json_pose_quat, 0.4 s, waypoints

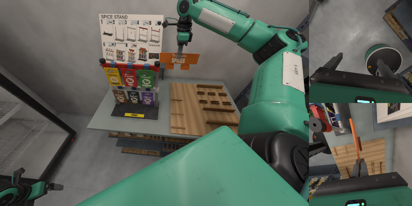R 591 -412 1223, -1 -1 -100, 85 -52 -1, 3. L 343 438 823, 0 0 -100, 0 -100 0, 110. Base. Head -26 49. Camera 125 -34 1488, 59 -29 -75, -43 -90 0
{"right": {"position": [0.591, -0.412, 1.223], "rotation": [0.000, -0.872, -0.490, 0.006], "gripper": 0.003}, "left": {"position": [0.343, 0.438, 0.823], "rotation": [0.001, -1.000, -0.001, 0.001], "gripper": 0.110}, "base": [0.000, 0.000, 0.000], "head": [-0.447, 0.850]}

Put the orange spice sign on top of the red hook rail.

{"right": {"position": [0.646, -0.280, 1.273], "rotation": [0.002, -0.872, -0.490, 0.004], "gripper": 0.000}, "head": [-0.445, 0.852]}
